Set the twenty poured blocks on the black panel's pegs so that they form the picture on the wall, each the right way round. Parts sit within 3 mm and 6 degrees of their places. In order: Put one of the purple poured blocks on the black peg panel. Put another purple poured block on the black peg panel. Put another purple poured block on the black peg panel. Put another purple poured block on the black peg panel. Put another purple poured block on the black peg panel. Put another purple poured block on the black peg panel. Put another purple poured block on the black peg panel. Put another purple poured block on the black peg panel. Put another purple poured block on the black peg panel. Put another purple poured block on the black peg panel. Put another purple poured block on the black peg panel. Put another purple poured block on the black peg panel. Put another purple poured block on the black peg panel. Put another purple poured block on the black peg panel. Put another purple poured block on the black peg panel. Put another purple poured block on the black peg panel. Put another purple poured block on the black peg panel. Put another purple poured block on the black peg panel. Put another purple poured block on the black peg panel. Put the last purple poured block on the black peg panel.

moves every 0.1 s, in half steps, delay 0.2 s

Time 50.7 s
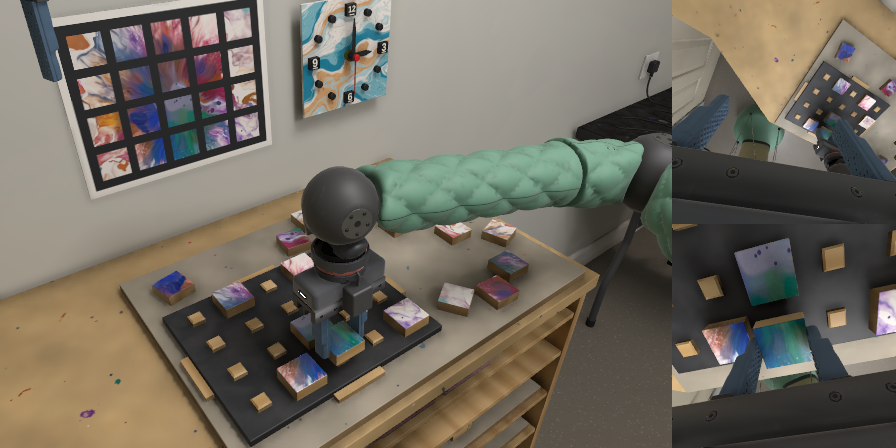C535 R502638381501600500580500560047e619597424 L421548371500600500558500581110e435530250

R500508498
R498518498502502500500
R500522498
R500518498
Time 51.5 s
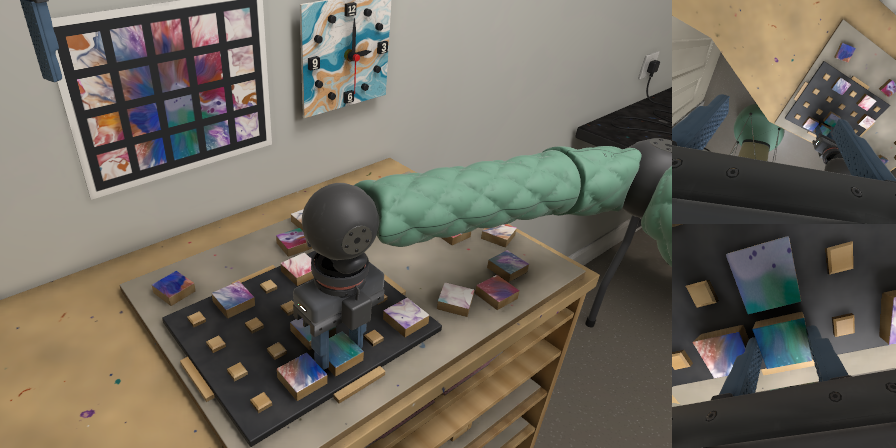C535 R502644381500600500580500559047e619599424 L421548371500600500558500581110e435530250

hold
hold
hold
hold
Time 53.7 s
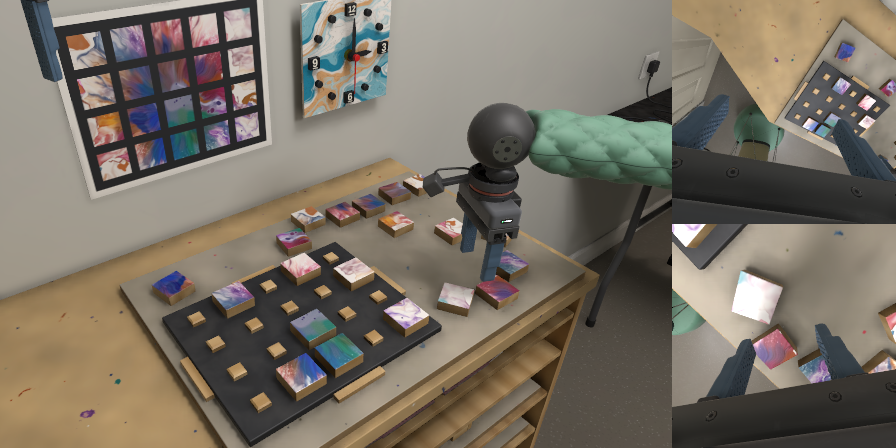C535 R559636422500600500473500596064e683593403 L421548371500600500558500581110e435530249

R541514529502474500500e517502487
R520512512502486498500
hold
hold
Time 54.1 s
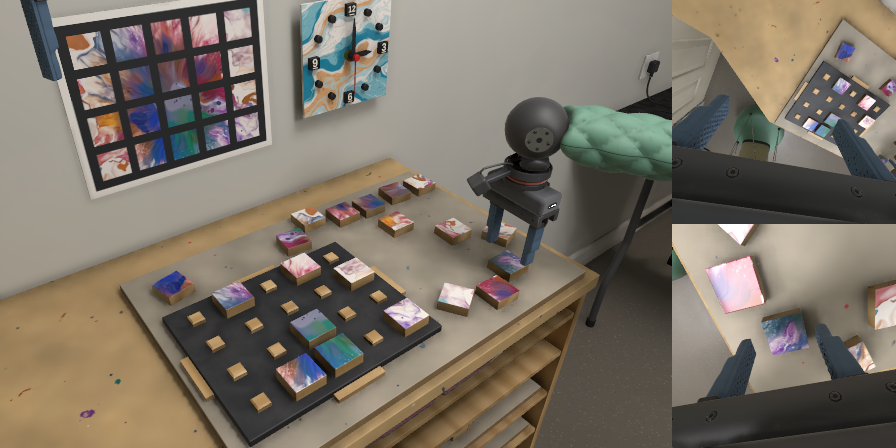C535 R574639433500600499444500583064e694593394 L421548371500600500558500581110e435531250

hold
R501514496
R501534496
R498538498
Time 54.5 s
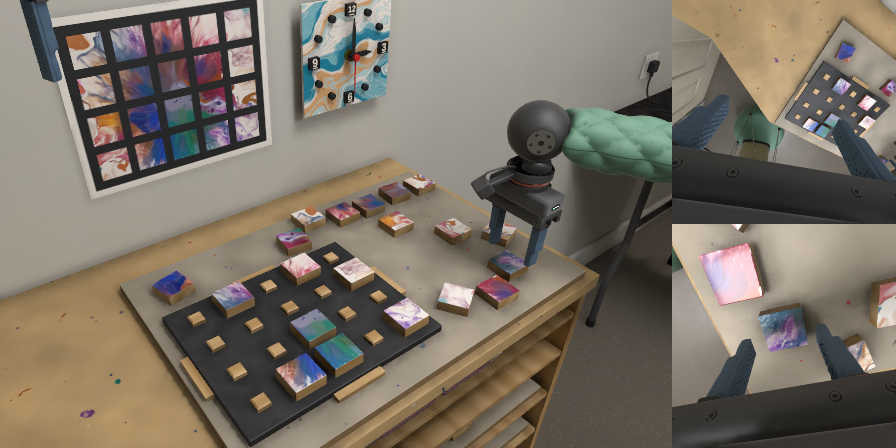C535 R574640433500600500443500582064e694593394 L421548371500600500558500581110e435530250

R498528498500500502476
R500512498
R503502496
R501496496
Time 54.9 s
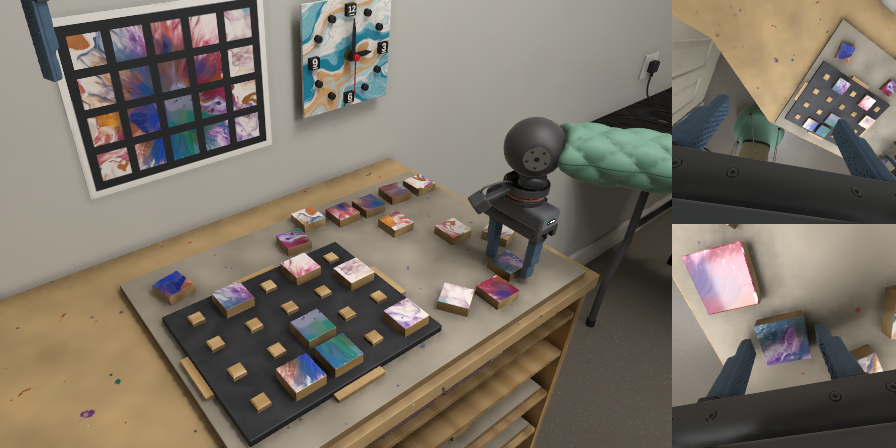C535 R574647433500600500443500582058e695593394 L421548371500600500558500581110e435530250

R499492496
R498472498
R497452495500500500504
R485442485
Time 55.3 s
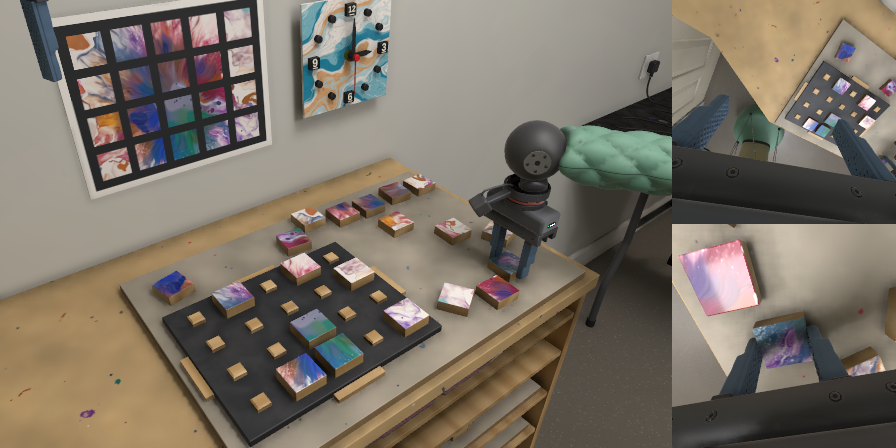C535 R574647433499600500443500582047e695593394 L421548371500600500558500581110e435530250

R465446471
R435462450
R410478431
R397492422500498498500
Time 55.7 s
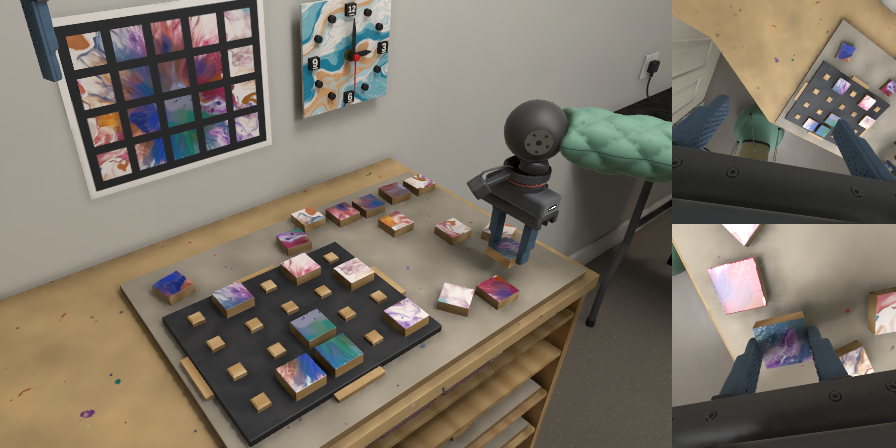C535 R569637430499600500443500582047e689593398 L421548371500600500558500581110e435530250

R394496420
R396496420500498500500e395504556 Le506508522
R396496418500498502500
R398494418
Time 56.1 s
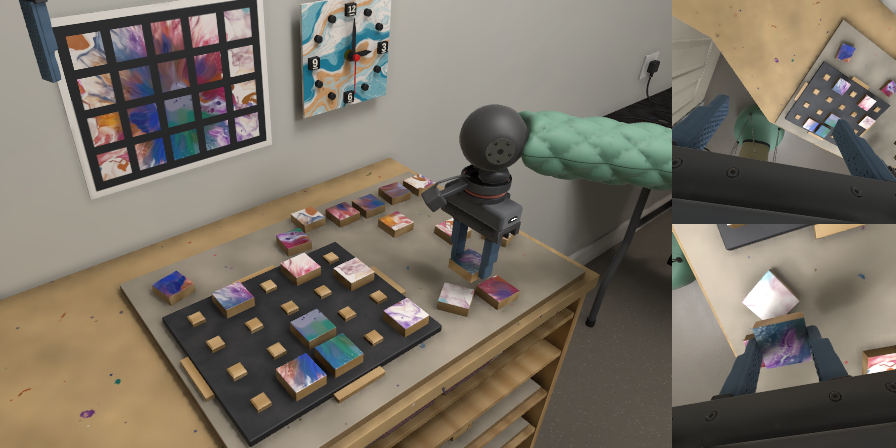C535 R548635415501600500442500582047e670595410 L421548371500600500558500581110e435530250

R398500420
R401502425500498500500
R411506433e389504533
R433510448
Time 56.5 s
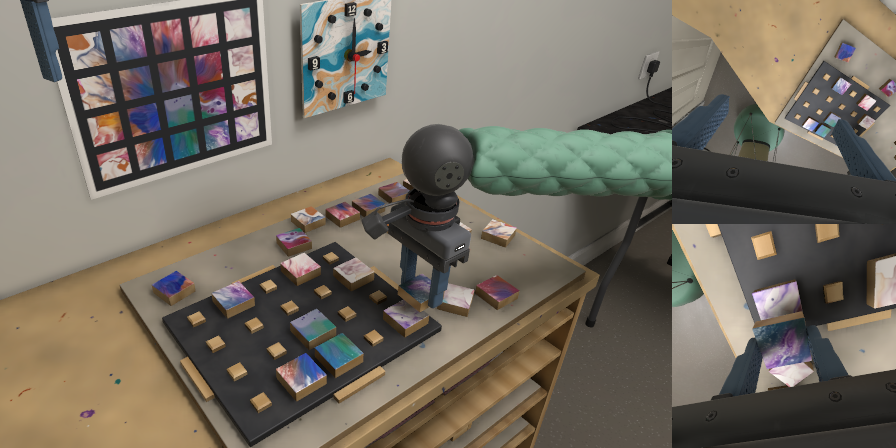C535 R527636399500600500441500581047e647596419 L421548371500600500558500581110e435530250

R460512465
R483508482
hold
hold
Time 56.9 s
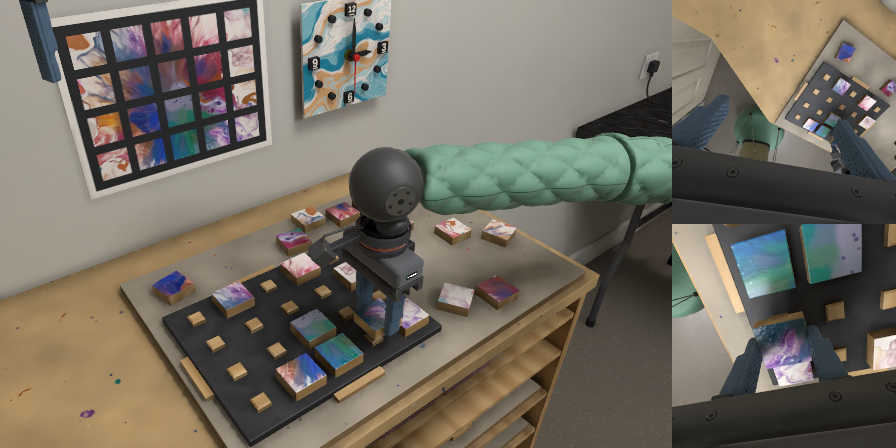C535 R514638390500600500441500581047e635596422 L421548371500600500558500581110e435530250

hold
R500508498500498500500
R500518498
R500522498
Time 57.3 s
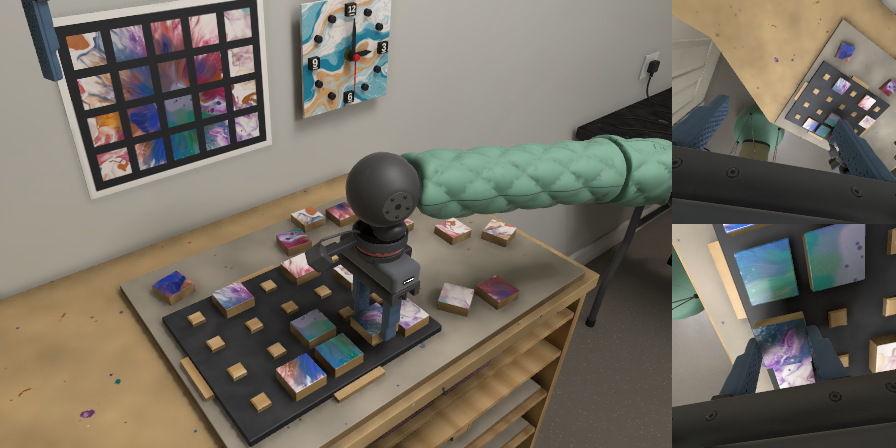C535 R514639390500600500441500581047e635596422 L421548371500600500558500581110e435530250

R500516498
R501514496
R503510496500500500510
R500506498502500500505
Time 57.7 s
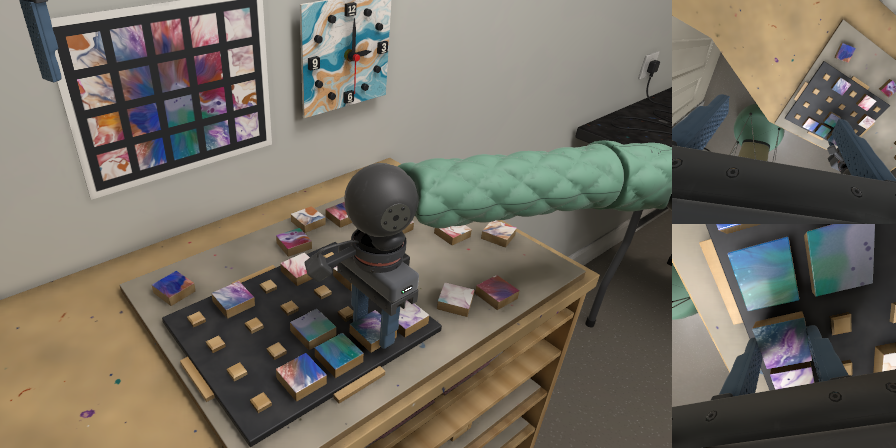C535 R514643390500600500440500580047e635598422 L421548371500600500558500581110e435530250

hold
hold
hold
hold
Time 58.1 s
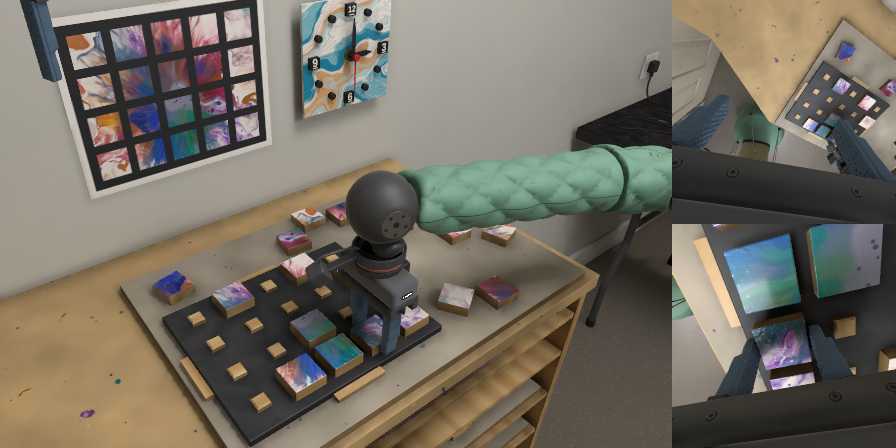C535 R514645390500600500440500580052e635598422 L421548371500600500558500581110e435530250

R501474496
R504454499498500500512
R519448506
R540458516
R569474532500502500500
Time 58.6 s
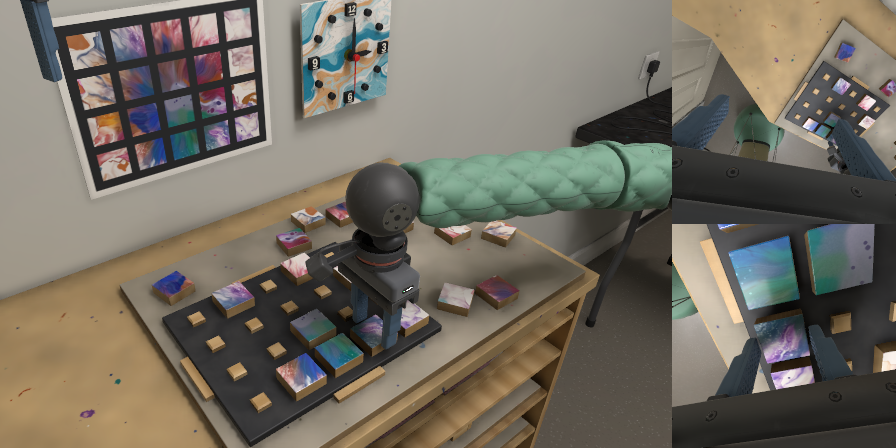C535 R514639390500600500440500580062e637597422 L421548371500600500558500581110e435530250

R595488547500504500500
R609496555
R611496555500504500500
R611498555
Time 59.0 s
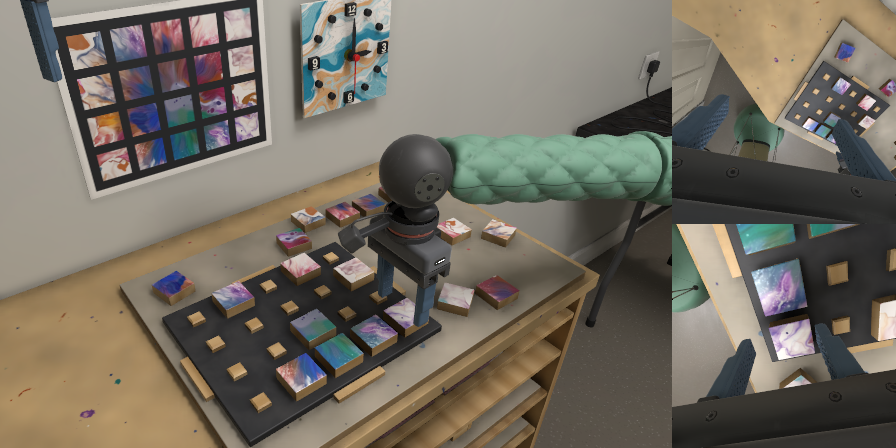C535 R530635398500600499442500581064e657596416 L421548371500600500558500581110e435530250

R605500554502504500500
R604502553
R593508547500504500500
R569514534
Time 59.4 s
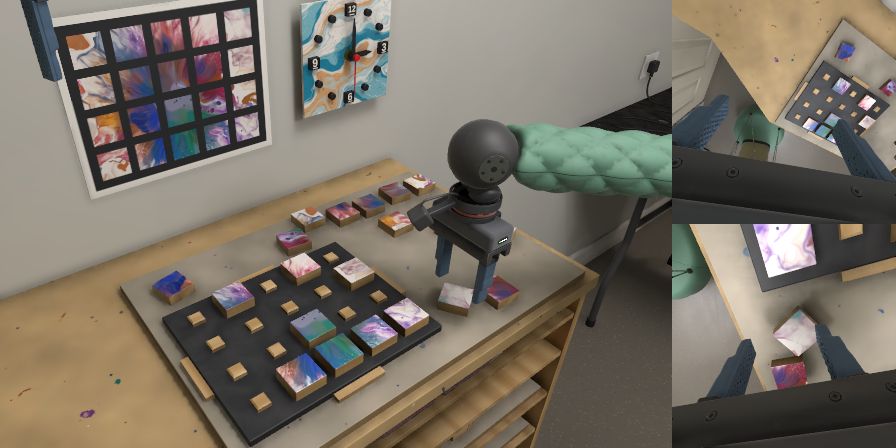C535 R552636410499600500444500583064e681594404 L421548371500600500558500581110e435531250

R545516521
R521510508
hold
hold
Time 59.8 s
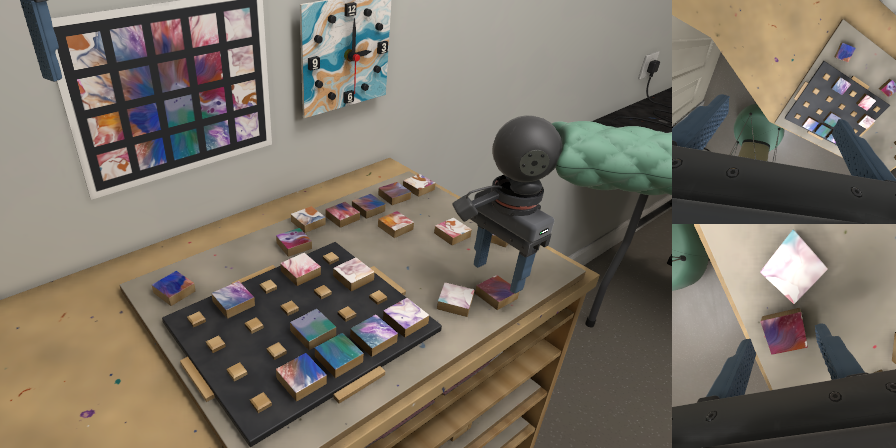C535 R565639416499600499445500583064e690593397 L421548371500600500558500581110e435531250

hold
R501518496502500498500
R501536496
R500540498
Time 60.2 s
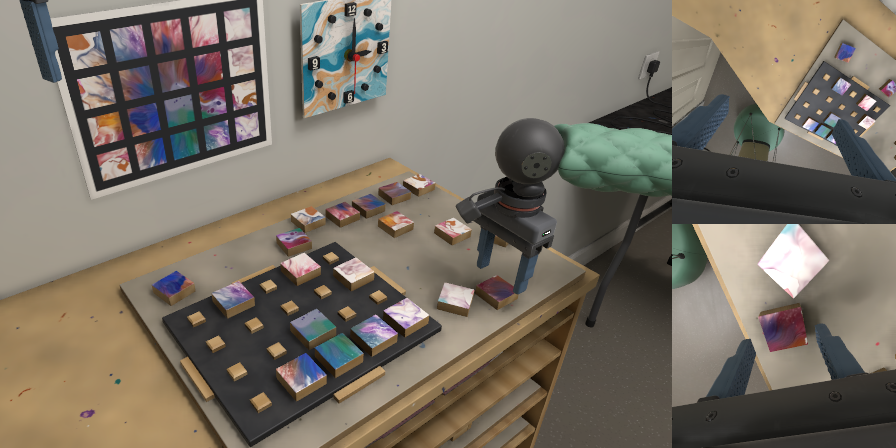C535 R565640417499600500445500583064e690593397 L421548371500600500558500581110e435531250

R500528498500498500476
R500514498
hold
hold
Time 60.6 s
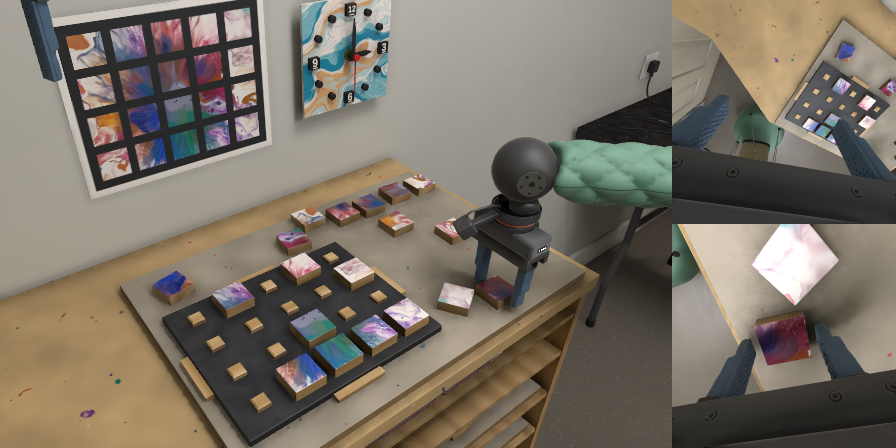C535 R565647417500600500444500583056e690593397 L421548371500600500558500581110e435531250

R501492496
R501472496
R496452497500502500504
R480442496500514500500
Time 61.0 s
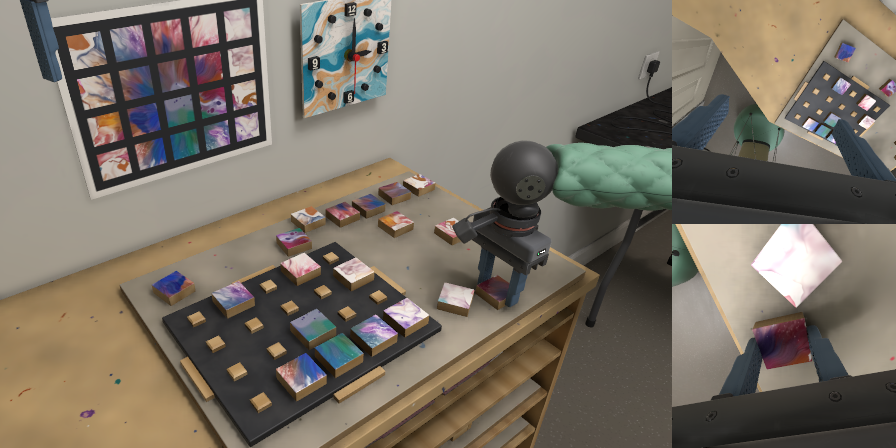C535 R565647416500600500444500583047e690593397 L421548371500600500558500581110e435531250

R458446496500528500500
R424462495500548498500
R395480495500564498500e389508567 Le506508522
R379492494500574500500
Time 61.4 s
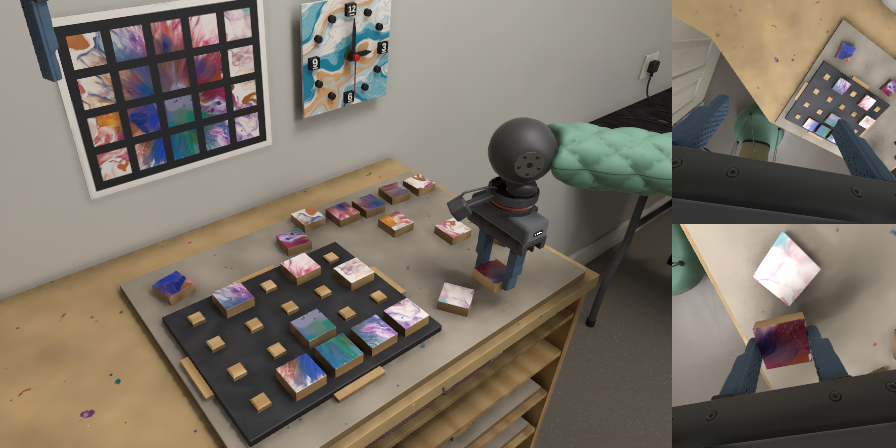C535 R560637416500600500456500590047e681594403 L421548371500600500558500581110e435531250

R373492493502580500500
R375496491502580500500
R377496492502578500500
R377496492502578502500
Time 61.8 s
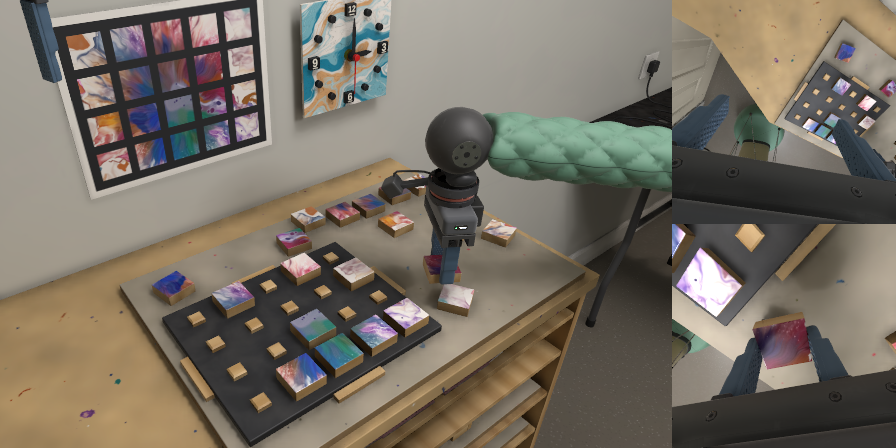C535 R538635416501600500499500600047e663595413 L421548371500600500558500581110e435531250

R379498492502578502500e369502533
R385502493500574502500
R397506494500566500500
R425512495500548500500
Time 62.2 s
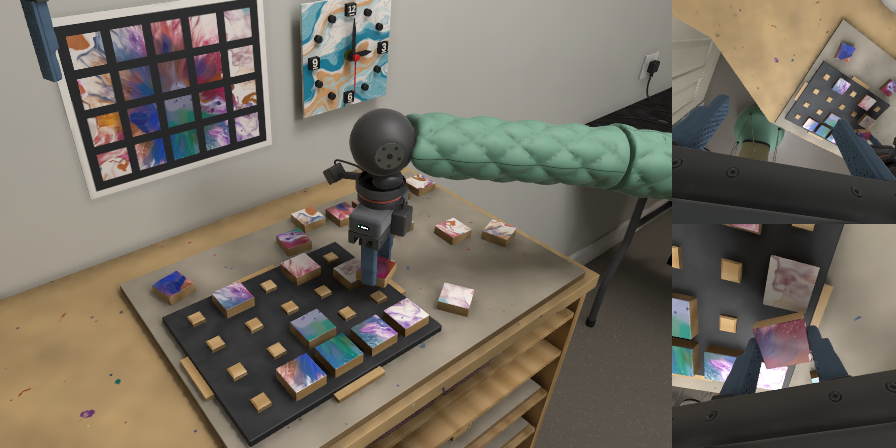C535 R513636415501600500551500586047e638596421 L421548371500600500558500581110e435530250

R452512494502532500500
R480506496502516502500
hold
R500496498
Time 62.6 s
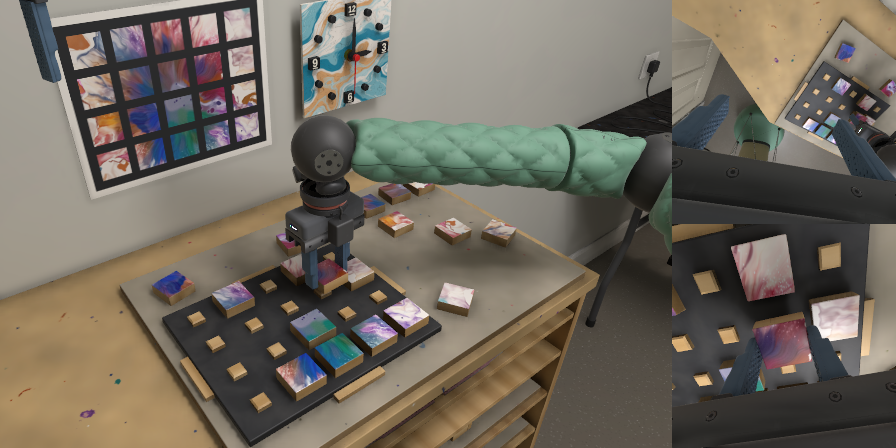C535 R496638415501600499579499561047e621597424 L421548371500600500558500581110e435530250

hold
hold
hold
R503508496
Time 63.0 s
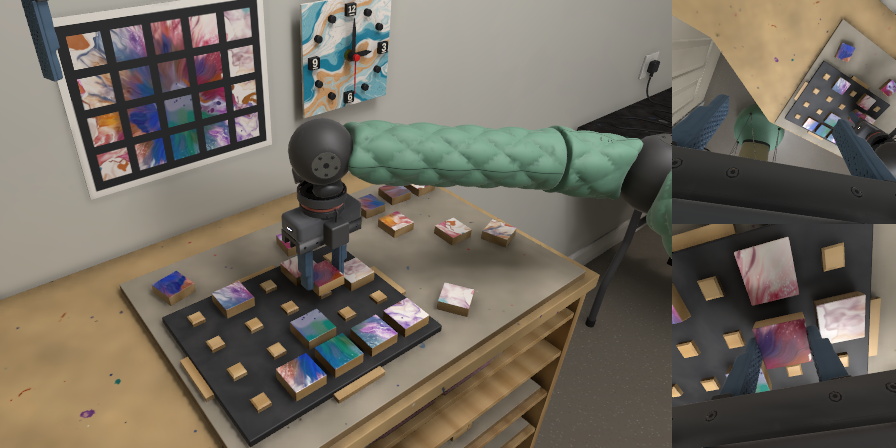C535 R496639415500600500580500560047e621597424 L421548371500600500558500581110e435530250

R503518496
R502520498
R500516498
R501514496
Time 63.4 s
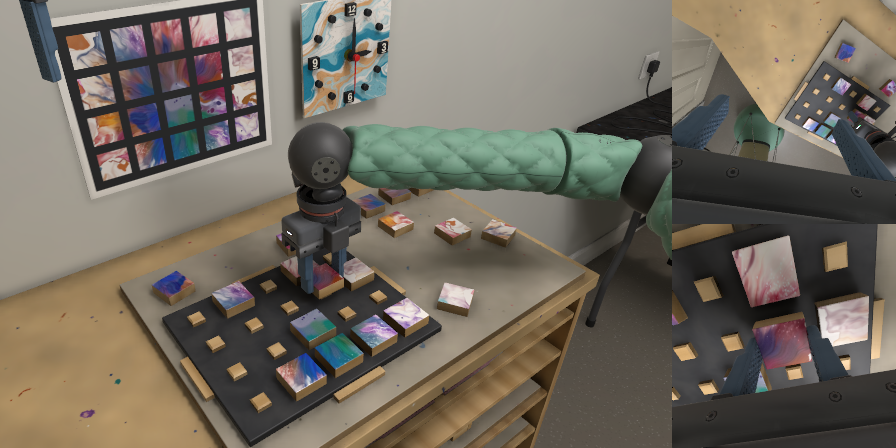C535 R496641415500600500580500560047e621598424 L421548371500600500558500581110e435530250

R499512496500500500510
R500506498500500500505
hold
hold
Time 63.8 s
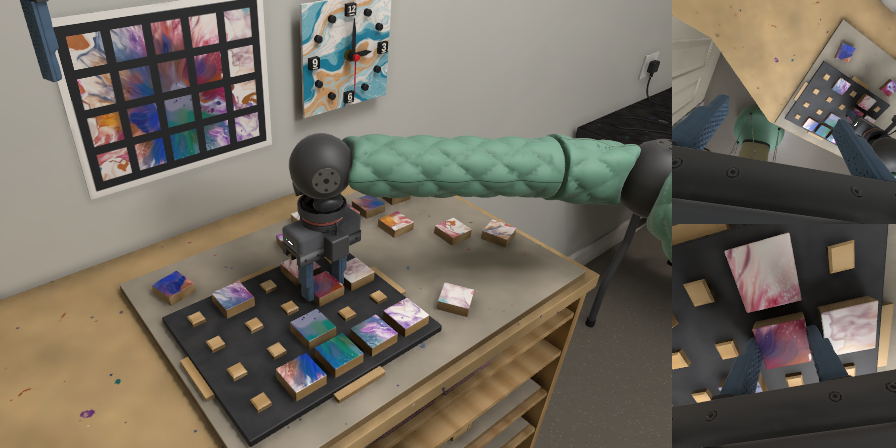C535 R496645415500600500580500560047e621599424 L421548371500600500558500581110e435530250

hold
hold
R501474496
R502454500502498500512
R509446514502490500500
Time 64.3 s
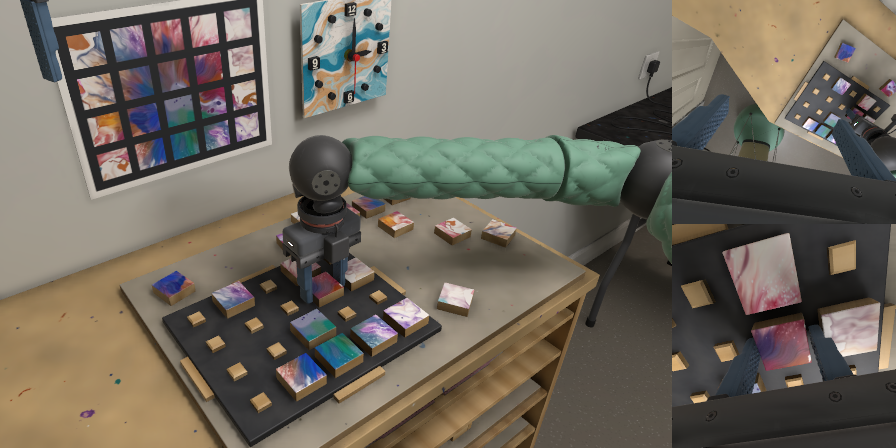C535 R496645415500600500580500560052e621599424 L421548371500600500558500581110e435530250

R522456535500480500500e508486500
R540472567500464500500e527490497
R554486595500452500500e546498495
R564496609500444500500e548506493
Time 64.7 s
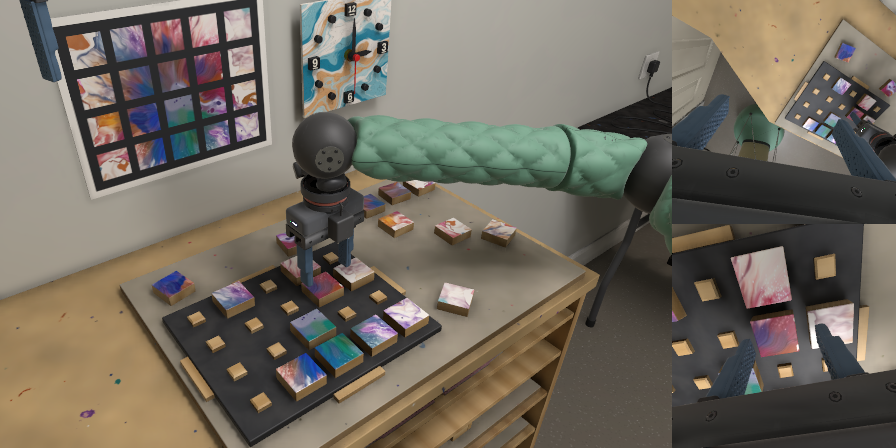C535 R498636420500600500574500567064e625595423 L421548371500600500558500581110e435530250

R564496609500442500500e540504494
R564496611502440500500e534502495
R562496608502440500500e530502494
R565496611502440500500e524504495
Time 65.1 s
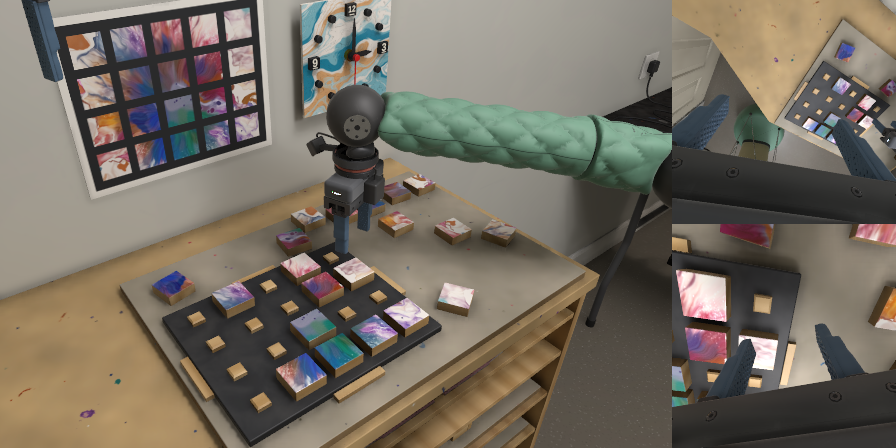C535 R510635439500600500547500588064e634595422 L421548371500600500558500581110e435530250

R564496611500440500500e515502497
R564496611502442500500
R564496611502440500500
R564498609502440500500
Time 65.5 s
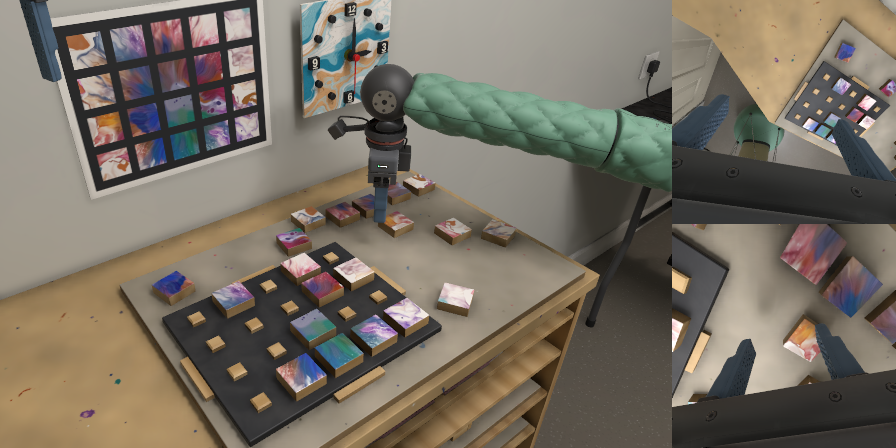C535 R524635465500600499501501600064e643595420 L421548371500600500558500581110e434530249

R562498606502442500500
R559502602502446498500e480500506
R553506592502450498500e474500507
R540512567502462500500e472502509
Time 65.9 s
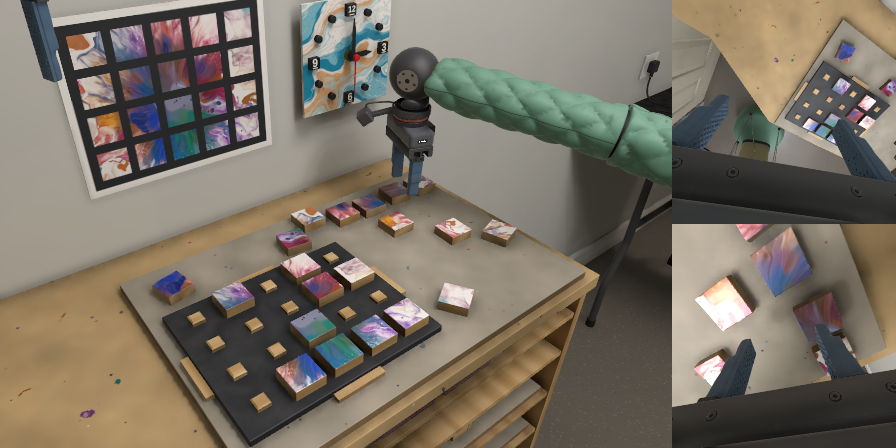C535 R538636488499600499461500592064e644595420 L421548371500600500558500581110e434530249

R524514542502474500500
R511510516
hold
hold
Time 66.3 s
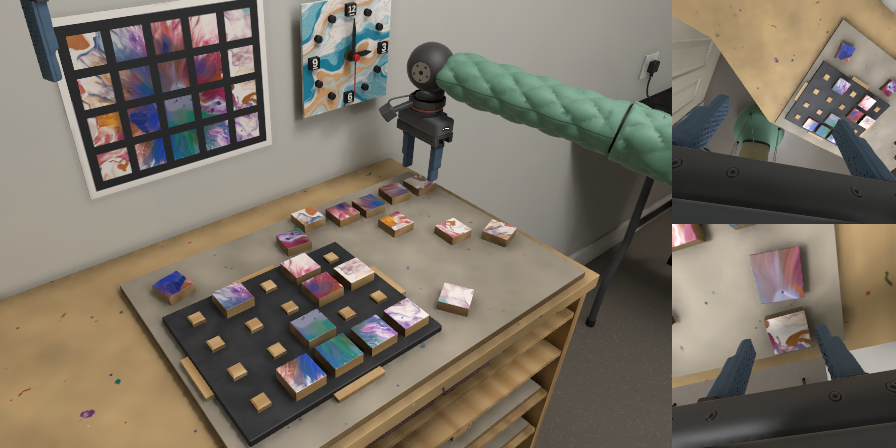C535 R545639500499600499441500581064e643595420 L421548371500600500558500581110e434530249

hold
hold
R500516500
R500534500500498500500
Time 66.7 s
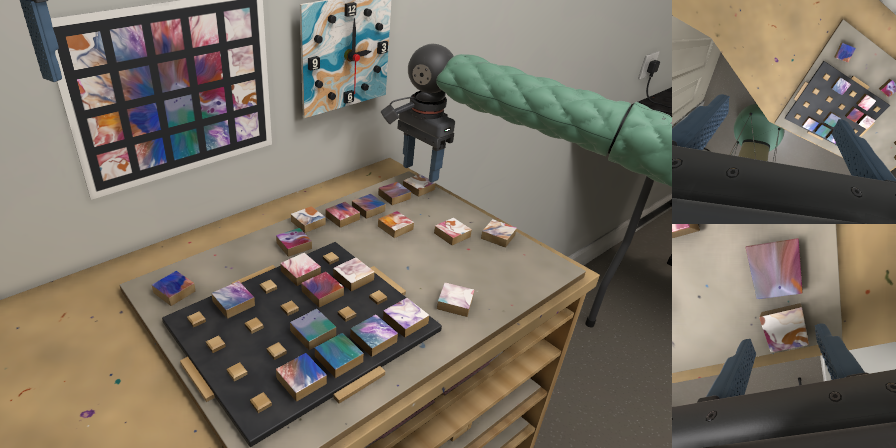C535 R545639501500600500440500580064e643595420 L421548371500600500558500581110e434530249

R500540500
R500526498500500500476
R501512496
hold
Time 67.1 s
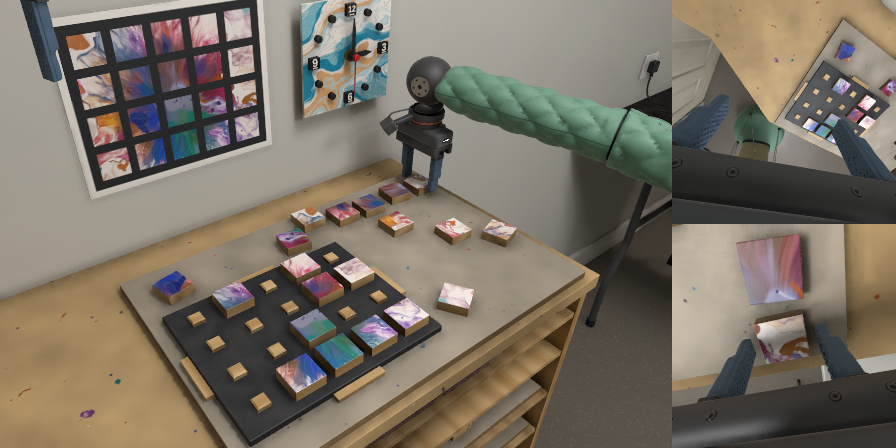C535 R545646502500600500439500580064e643597420 L421548371500600500558500581110e434530249

hold
R500492498
R500474498
R499452494500502500504
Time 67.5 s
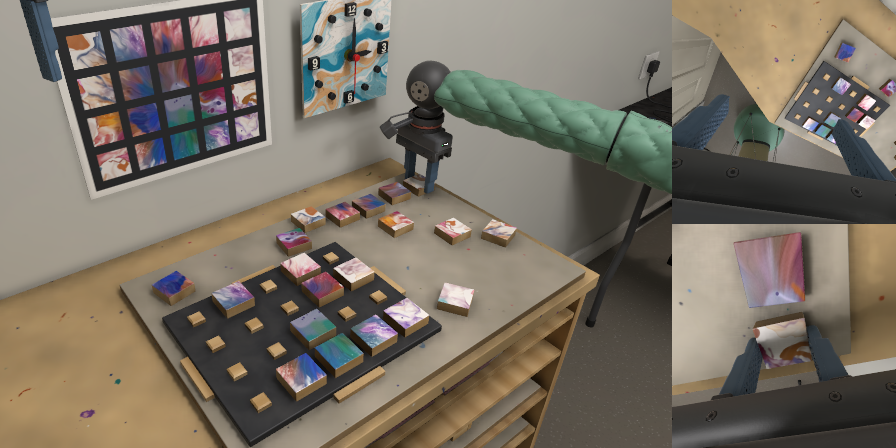C535 R545647501500600500440500580047e643598420 L421548371500600500558500581110e434530249

R493438474500510500500
R486442450500522498500
R475460413500542498500
R466480383500558500500e515498499
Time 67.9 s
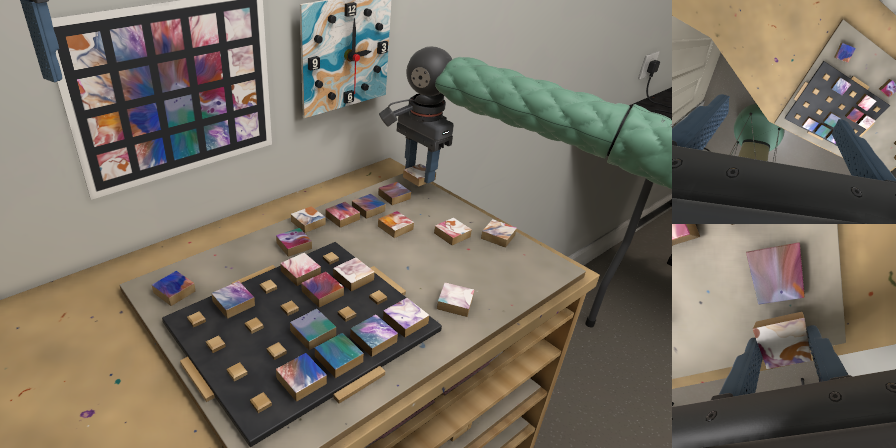C535 R543637497500600500446500584047e644596420 L421548371500600500558500581110e434530249

R462492366500566500500e515500495
R460494362500568502500e509500498
R458496361498568502500e500504500
R458496361498568502500e491504502
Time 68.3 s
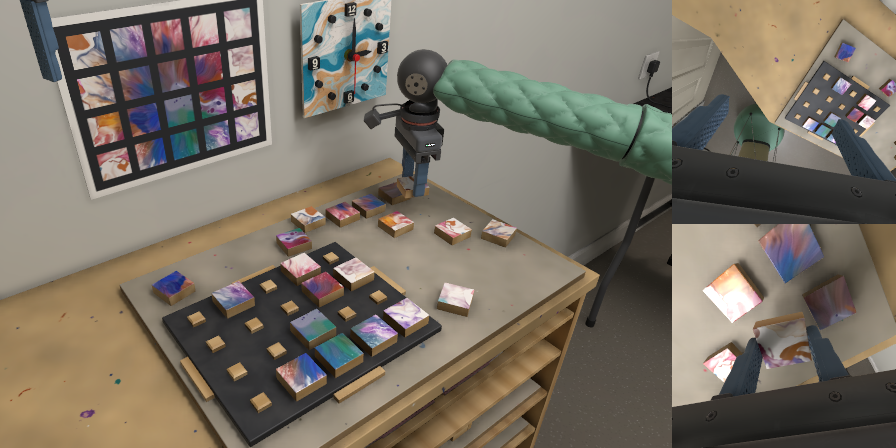C535 R537635476501600501481499598047e649595418 L421548371500600500558500581110e434530249

R458498361498568500500e483506505
R457498359498570500500e480504508
R457498359498568502500
R459498359498568502500
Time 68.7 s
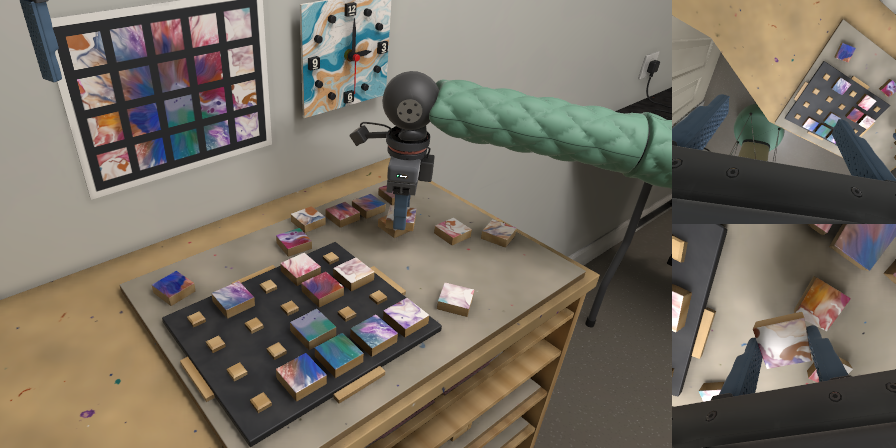C535 R529635449500600501528499596047e651595418 L421548371500600500558500581110e434530249

R461502370498564500500
R464506383498558500500
R473512411498544500500
R485514444498526502500e472500507
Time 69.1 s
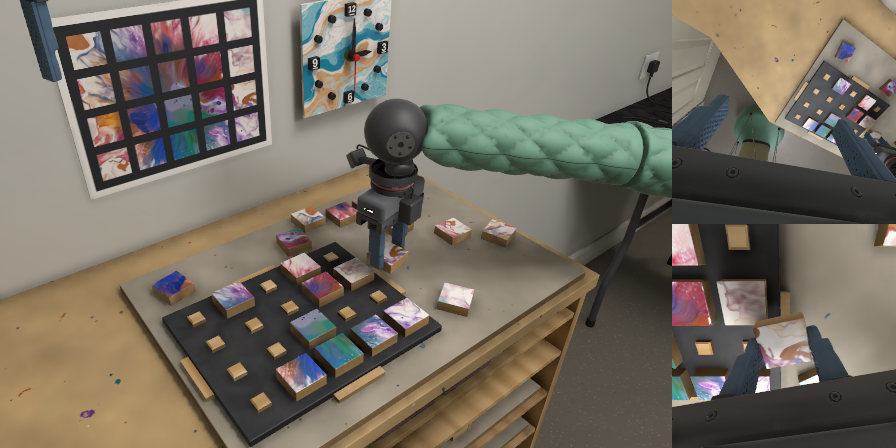C535 R519636419500600501572499569047e645596420 L421548371500600500558500581110e435530250

R493508472500514502500e485500503
hold
R501496496500500500500
hold
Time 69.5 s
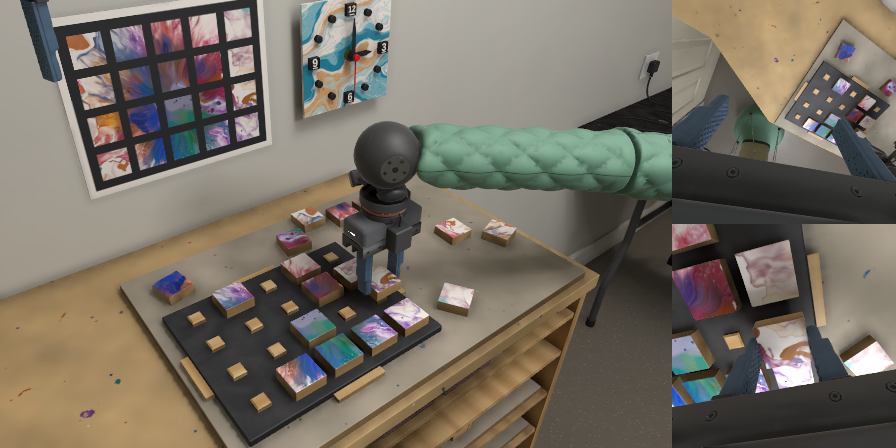C535 R517639412500600500580500559047e643596420 L421548371500600500558500581110e435530250

R499498496
R499508496
R500518498
R500522498
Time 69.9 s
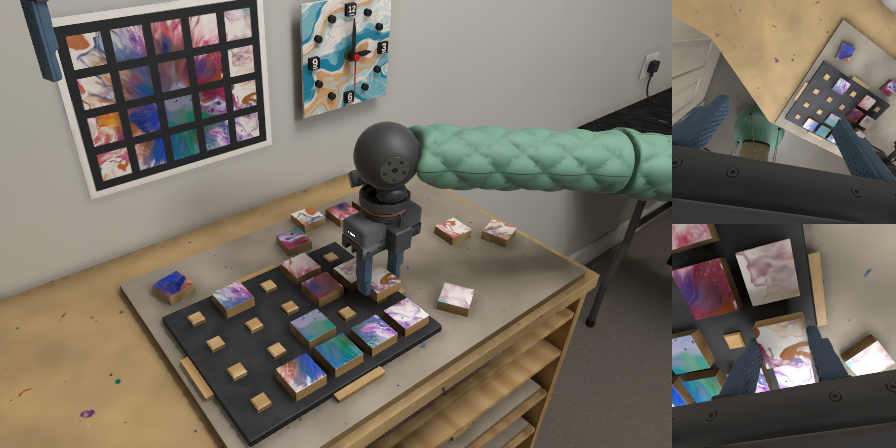C535 R517639412500600500580500560047e642596420 L421548371500600500558500581110e435530250

R500518498
R501514496
R500510498500500500510
R500510498500500500505
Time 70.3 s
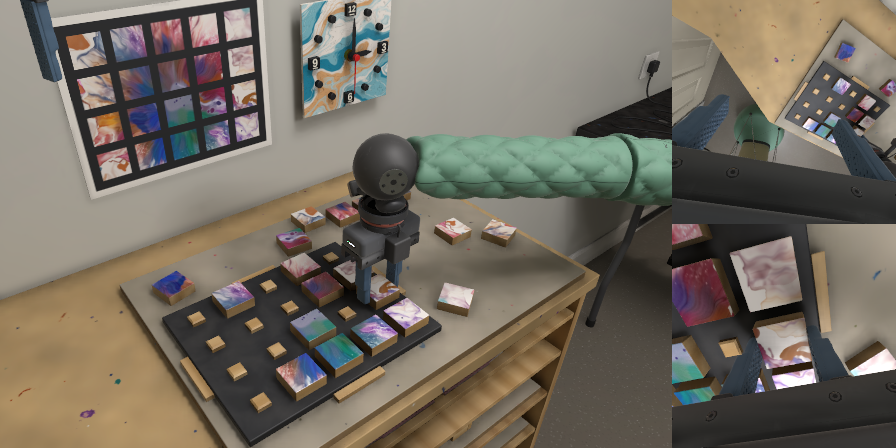C535 R517643412500600500580500560047e643597420 L421548371500600500558500581110e435530250

hold
hold
hold
hold
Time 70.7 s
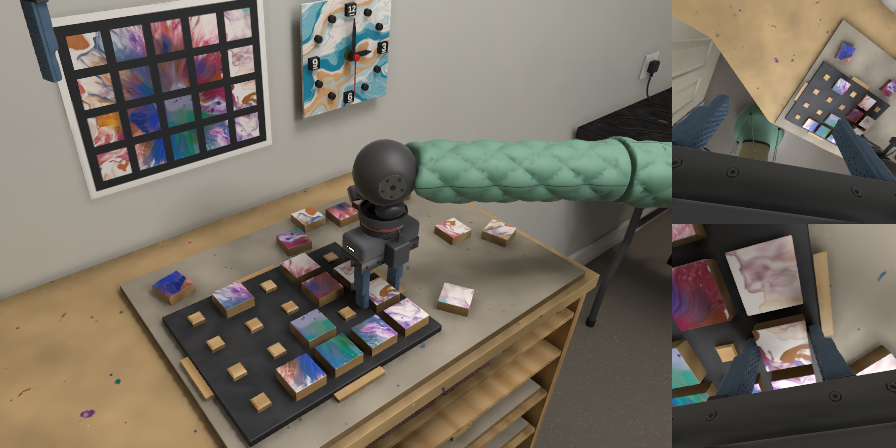C535 R517645412500600500580500560052e643598420 L421548371500600500558500581110e435530250

hold
hold
R500476498
R504454499500502500512
R516448509500510500500
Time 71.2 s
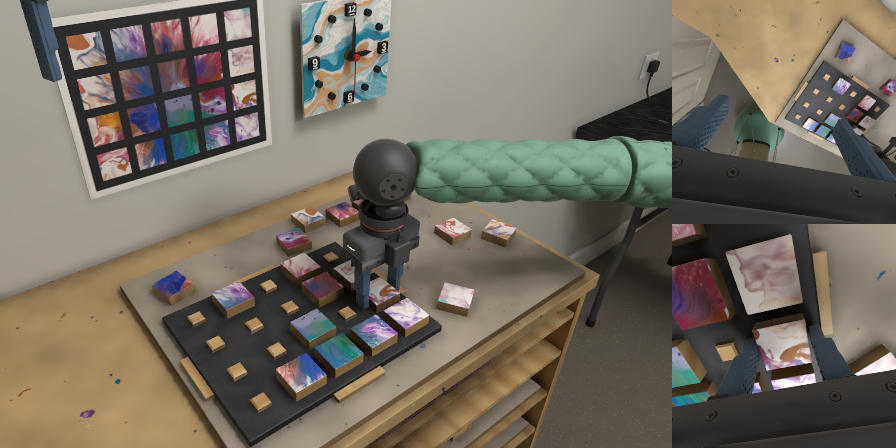C535 R517645412500600500580500560052e643598420 L421548371500600500558500581110e435530250

R536456526500522500500
R565474550500540498500
R591488567500554498500
R601496575500562500500
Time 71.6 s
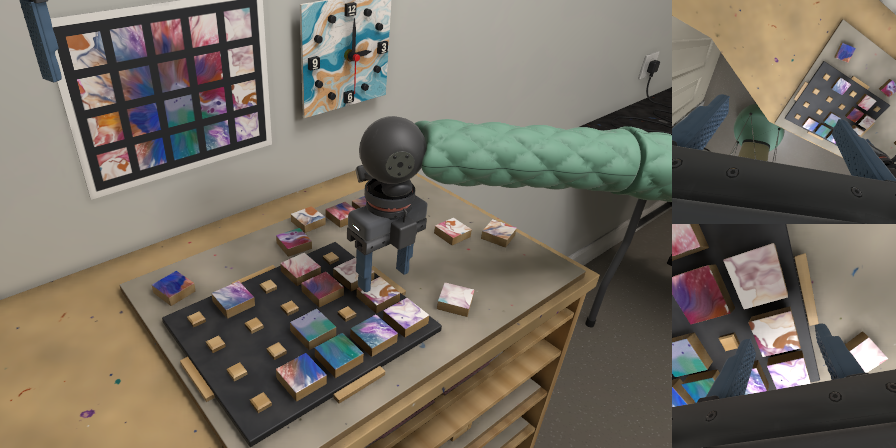C535 R520637414500600500584500554064e646596419 L421548371500600500558500581110e435530250

R604496580502564500500
R604496580502566500500
R603496578500564500500
R604498580500566500500
